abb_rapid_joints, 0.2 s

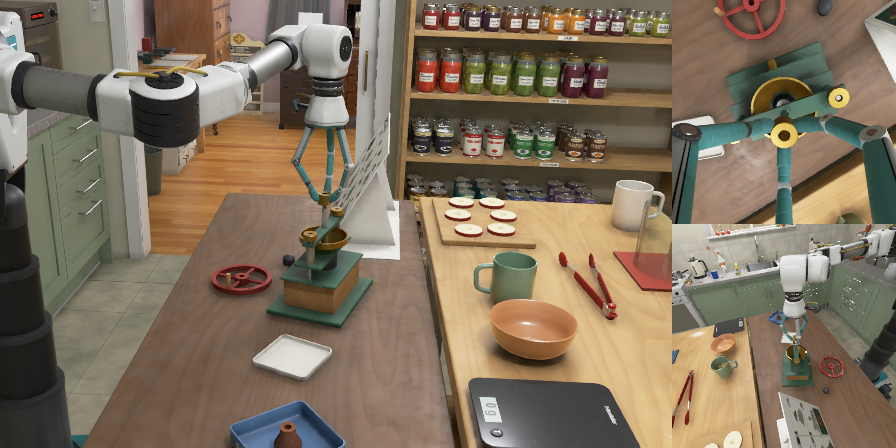R joints 82 20 -74 81 80 -101 43, 659 -59 233, 0 0 -100, 96 27 0, 21, tips 0 -18 199, 15 9 199, -14 8 199. Torso joints 475. Base. Camera 564 -1395 700, 8 93 -37, 100 -8 3
MoveAbsJ [82.0,20.2,-74.2,81.4,80.1,-101.5,43.3], vmax, fine, tool0;
g_MoveTo 21.5;
Set_thumb [0.0,-17.7,198.6];
Set_index [15.1,8.7,199.1];
Set_middle [-14.1,8.3,198.7];
Set_torso [475.0];
Set_base [0.0,0.0,0.0];

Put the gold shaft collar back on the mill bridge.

MoveAbsJ [80.4,20.4,-74.9,81.6,78.8,-100.0,43.2], vmax, fine, tool0;
g_MoveTo 6.6;
Set_thumb [0.0,-7.9,195.7];
Set_index [0.0,-0.1,193.2];
Set_middle [-0.1,2.1,193.7];
Set_base [-0.1,0.1,0.0];
